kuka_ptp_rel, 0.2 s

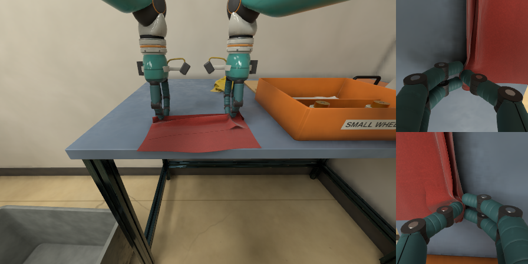R joints 89 26 -75 47 91 -87 37, 580 -99 27, -8 0 -100, 100 1 -8, 0, tips 0 -7 144, 12 8 145, -12 9 145. L joints 101 28 -107 52 -60 73 -143, 571 101 26, -9 0 -100, -100 -1 9, 0, tips 0 7 144, 12 -7 146, -12 -6 145. Torso joints 483. Base. Head 0 32. Camera 198 0 200, 85 0 -53, 0 -100 0

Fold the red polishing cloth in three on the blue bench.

R: GRIP(27.3)
R: SET_thumb({thumb_x 0.0, thumb_y -27.0, thumb_z 4.0})
R: SET_index({index_x 0.0, index_y 24.1, index_z 3.0})
R: SET_middle({middle_x 0.0, middle_y 24.0, middle_z 3.0})
L: GRIP(17.4)
L: SET_thumb({thumb_x 0.0, thumb_y 22.0, thumb_z 4.0})
L: SET_index({index_x 0.0, index_y -21.0, index_z 3.0})
L: SET_middle({middle_x 0.0, middle_y -21.0, middle_z 3.0})
